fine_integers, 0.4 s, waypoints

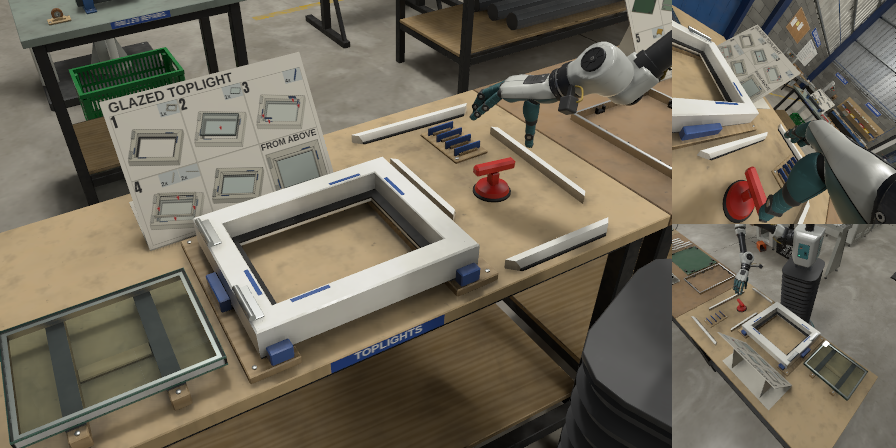R 517 -284 1054, 33 -2 -94, 93 21 32, 96, tips 15 -12 123, 21 106 124, 4 106 125, -13 107 122, -28 104 102. Base. Camera -24 722 1697, 56 -56 -61, -73 -68 -6
51667,-28422,105403,18001,22158,2796,9600,1499,-1204,12307,2111,10564,12424,396,10633,12532,-1254,10670,12162,-2814,10438,10222,0,0,0

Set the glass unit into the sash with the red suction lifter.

52443,-30695,104286,23737,19003,5530,9600,1492,-1200,12307,2113,10562,12425,393,10631,12533,-1256,10666,12164,-2816,10434,10224,0,-7,6
